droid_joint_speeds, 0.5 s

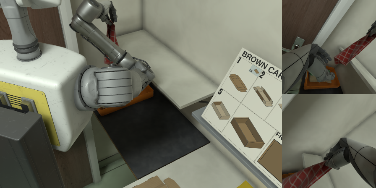R joints 58 6 -42 111 -8 -108 40, 645 39 544, 47 -14 -87, 87 19 45, 0, tips 17 40 135, 26 54 136, 6 53 136, -11 51 131. L joints -5 18 -53 128 -57 -66 139, 473 71 332, 76 -57 -31, -60 -80 0, 43, tips 14 -21 134, 25 -80 135, 6 -80 136, -11 -81 131. Torso joints 906. Base. Camera -462 -523 1108, 72 27 -64, 34 -94 -1

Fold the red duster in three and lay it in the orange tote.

[0.00, 0.00, 0.00, 0.00, 0.00, 0.00, 0.00, 1.00, 0.000, 0.000, 0.000, 0.000, 0.000, 0.000, 0.000, 0.000, 0.000, 0.000, 0.000, 0.000, 0.00, 0.00, 0.00, 0.00, 0.00, 0.00, 0.00, 0.59, 0.000, 0.000, 0.000, 0.000, 0.000, 0.000, 0.000, 0.000, 0.000, 0.000, 0.000, 0.000, 0.000, 0.000, 0.000, 0.000]
